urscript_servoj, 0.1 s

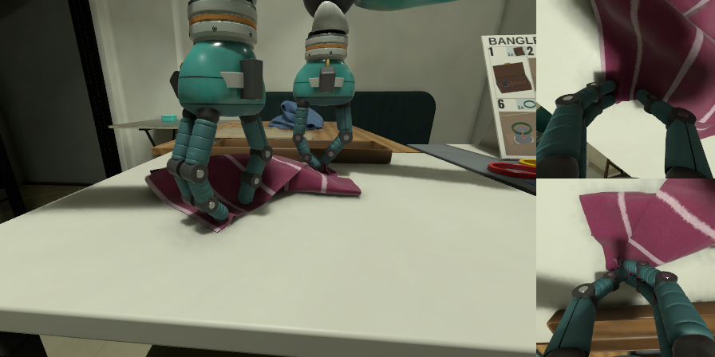R joints 114 58 -75 93 94 -88 -16, 553 -135 27, -1 0 -100, 22 98 0, 0, tips 0 -6 146, 12 5 147, -12 5 147. L joints 116 43 -75 110 -89 89 46, 427 5 20, -1 2 -100, 68 -74 -1, 29, tips 0 24 146, 12 -22 147, -12 -22 147. Torso joints 334. Base. Head -6 18. Camera 182 -10 119, 95 -10 -31, -11 -99 0
servoj([1.9821, 1.0078, -1.3167, 1.6296, 1.6366, -1.5399, -0.2822]) # right
rq_move(255) # right
set_thumb([0.000, -0.006, 0.146]) # right
set_index([0.012, 0.005, 0.147]) # right
set_middle([-0.012, 0.005, 0.147]) # right
servoj([2.0286, 0.7434, -1.3158, 1.9216, -1.5485, 1.5604, 0.7989]) # left
rq_move(197) # left
set_thumb([0.000, 0.024, 0.146]) # left
set_index([0.012, -0.022, 0.147]) # left
set_middle([-0.012, -0.022, 0.147]) # left
set_torso([0.334])
set_base([0.000, 0.000, 0.0000])
set_head([-0.1092, 0.3126])

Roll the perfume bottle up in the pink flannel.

servoj([1.9817, 1.0072, -1.3169, 1.6278, 1.6364, -1.5398, -0.2834]) # right
rq_move(254) # right
set_thumb([0.000, 0.018, 0.131]) # right
set_index([0.012, -0.015, 0.137]) # right
set_middle([-0.012, -0.016, 0.137]) # right
servoj([2.0203, 0.7416, -1.3213, 1.9213, -1.5600, 1.5538, 0.7983]) # left
set_middle([-0.012, -0.023, 0.147]) # left
